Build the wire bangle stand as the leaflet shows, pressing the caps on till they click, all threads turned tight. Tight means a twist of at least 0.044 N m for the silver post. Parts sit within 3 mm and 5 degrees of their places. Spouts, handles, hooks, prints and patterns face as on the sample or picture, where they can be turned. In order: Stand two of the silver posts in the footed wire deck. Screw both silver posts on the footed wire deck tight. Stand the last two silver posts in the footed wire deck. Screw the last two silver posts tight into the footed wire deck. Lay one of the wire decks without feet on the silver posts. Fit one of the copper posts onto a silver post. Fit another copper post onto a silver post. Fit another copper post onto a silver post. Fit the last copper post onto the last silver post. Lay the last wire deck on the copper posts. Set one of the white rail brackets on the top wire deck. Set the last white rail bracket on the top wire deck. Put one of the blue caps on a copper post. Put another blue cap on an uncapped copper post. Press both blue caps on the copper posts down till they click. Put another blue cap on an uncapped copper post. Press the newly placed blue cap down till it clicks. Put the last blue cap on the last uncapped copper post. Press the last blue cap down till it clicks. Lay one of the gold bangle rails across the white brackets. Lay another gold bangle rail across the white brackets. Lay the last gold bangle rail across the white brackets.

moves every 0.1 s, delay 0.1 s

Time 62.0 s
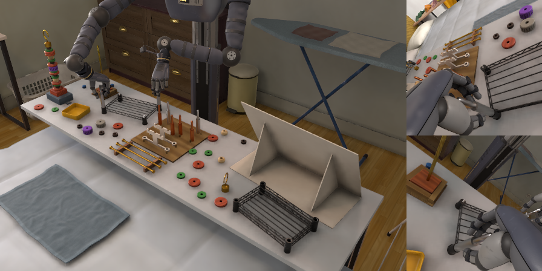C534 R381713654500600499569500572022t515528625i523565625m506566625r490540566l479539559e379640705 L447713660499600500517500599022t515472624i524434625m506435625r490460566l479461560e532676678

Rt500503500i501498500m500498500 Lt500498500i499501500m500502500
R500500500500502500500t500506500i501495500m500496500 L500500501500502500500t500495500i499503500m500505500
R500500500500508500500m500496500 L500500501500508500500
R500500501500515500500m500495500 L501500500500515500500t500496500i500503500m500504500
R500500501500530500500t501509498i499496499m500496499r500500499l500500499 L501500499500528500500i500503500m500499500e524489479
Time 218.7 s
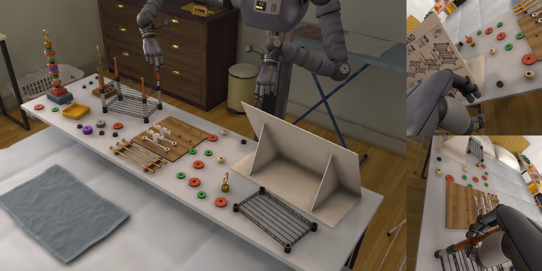C534 R448685665499600499536500407009t515534624i524558625m506559625r490543556l478541551e454624762 L561694615500600500534500594028t515475624i524432625m506432625r490460566l479461560e646673636

R501509500t501508497i499496499r500500499
R500510500t501507498m500496498
R500510500t500505499i499497500m500497499r500499500l501500501
R500510500t500505499i499497499r500499502
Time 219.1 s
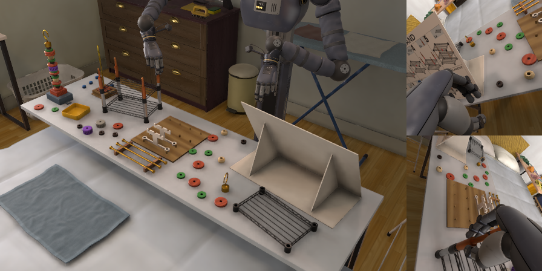C534 R448690665499600498536499407010t515533624i524558625m506559625r490543556l478541551e455626762 L561694615500600500534500594028t515475624i524432625m506432625r490460566l479461560e646673636

R500509500499500501500l501500502
R500506500t500505499i500498499m500498499
Rt500503499i500499500r500499502l500499502
Rm500499499r500499503l500499502
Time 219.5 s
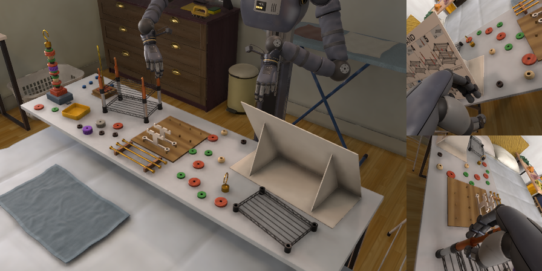C534 R448692665499600497536498407010t515533625i523558625m506559625r490542558l479541552e455626762 L561694615500600500534500594028t515475624i524432625m506432625r490460566l479461560e646673636

Rt500502500m500499500r500499503l500499503
Rt500501500l500500502
Ri500499500m500499500r500500499l500500499
Rt500499500i500501500m500501500
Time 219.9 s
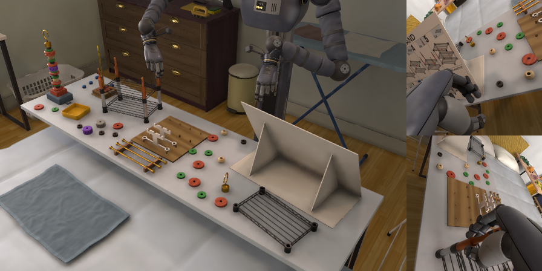C534 R448692664498600497536498407011t515533625i524558626m506559625r490541561l478540555e455627762 L561694615500600500534500594028t515475624i524432625m506432625r490460566l479461560e646673636

Rt500498500i500503500m500502500
Rt500496500i500504500m500504500
Rt500495500i500505500m500505500
Rt500495500i500507500m500506500r500500502l500500502
Rr500499504
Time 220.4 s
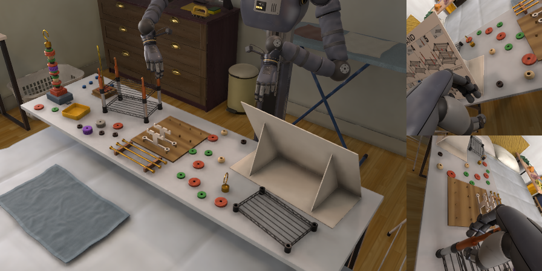C534 R448693665498600498536498407020t515528625i524563626m506564625r490541559l478540554e455627762 L561694615500600500534500594028t515475624i524432625m506432625r490460566l479461560e646673636

Ri500503500r500499504
Rr500499504l500500502
R500499500r500500502
R500495500r500500502
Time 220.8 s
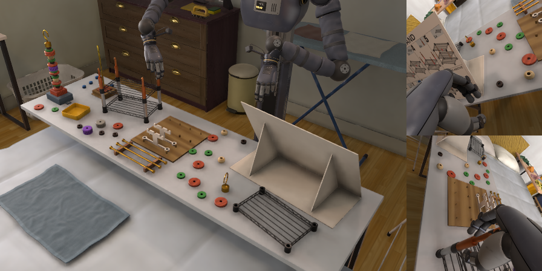C534 R448693665498600498536498407026t515526625i524567626m506567625r490540564l478540556e455627762 L561694615500600500534500594028t515475624i524432625m506432625r490460566l479461560e646673636

R500489500l501500502
R500479500r500500501
R500470500500499500500
R498466503500497499500l500499501
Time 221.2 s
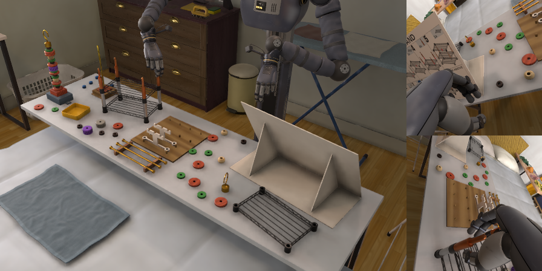C534 R448686665498600498536498407026t515526625i524567626m506567625r490540566l479540558e454623763 L561694615500600500534500594028t515475624i524432625m506432625r490460566l479461560e646673636

R494468509501495500500
R489475517501490500500
R485482524501485500500
R481489527500483499500
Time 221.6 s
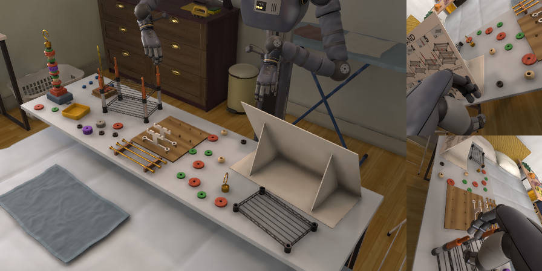C534 R445674670498600498547499411026t515526625i524567626m506567625r490540566l478539559e454616766 L561694615500600500534500594028t515475624i524432625m506432625r490460566l479461560e646673636

R481495528500482499500
R481498528501482500500
R481499528501482500500
R481499528501482500500
